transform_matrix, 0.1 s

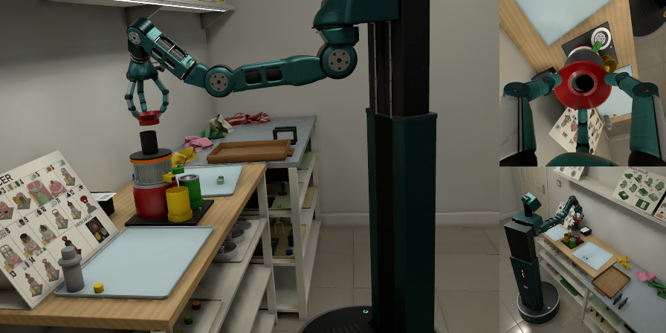R 628 -213 1125, 0 0 -100, -19 98 0, 77, tips 0 -46 152, 41 23 153, -41 24 152. Base. Camera 659 1332 1320, -21 -94 -26, -97 24 -9
matrix: -0.982 -0.188 -0.002 0.628 -0.188 0.982 -0.004 -0.213 0.003 -0.004 -1.000 1.125; gripper: 0.077; thumb: 0.000 -0.046 0.152; index: 0.041 0.023 0.153; middle: -0.041 0.024 0.152
base: 0.000 0.000 0.000

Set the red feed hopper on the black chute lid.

matrix: -0.984 -0.177 0.001 0.637 -0.177 0.984 -0.002 -0.198 0.000 -0.003 -1.000 1.113; gripper: 0.062; thumb: 0.000 -0.039 0.151; index: 0.027 0.016 0.150; middle: -0.029 0.017 0.150
